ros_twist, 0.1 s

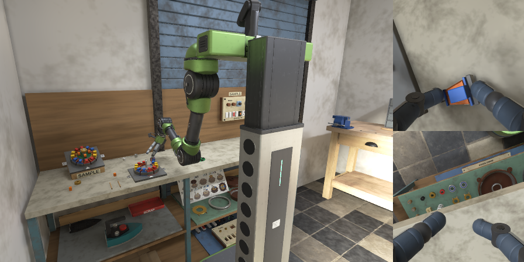R 267 -478 98, 0 0 -100, 24 97 1, 66, tips 0 -21 146, 12 104 128, -12 21 147. L 582 296 44, -5 52 -86, 80 -49 -34, 66, tips 0 21 146, 12 -104 128, -12 -21 147. Base. Camera -701 689 519, 85 -48 -23, -50 -87 -1

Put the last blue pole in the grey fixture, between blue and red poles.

right_twist: {linear: {x: 0.000, y: 0.000, z: 0.000}, angular: {x: 0.00, y: 0.00, z: 0.00}}
right_gripper: {position: 0.066}
right_thumb: {thumb_x: 0.000, thumb_y: 0.000, thumb_z: 0.000}
right_index: {index_x: 0.000, index_y: 0.000, index_z: 0.000}
right_middle: {middle_x: 0.000, middle_y: 0.000, middle_z: 0.000}
left_twist: {linear: {x: 0.000, y: 0.000, z: 0.000}, angular: {x: 0.00, y: 0.00, z: 0.00}}
left_gripper: {position: 0.059}
left_thumb: {thumb_x: 0.000, thumb_y: -0.024, thumb_z: 0.000}
left_index: {index_x: 0.000, index_y: 0.000, index_z: 0.000}
left_middle: {middle_x: 0.000, middle_y: 0.058, middle_z: -0.019}
cmd_vel: {linear: {x: 0.000, y: 0.000}, angular: {z: 0.00}}
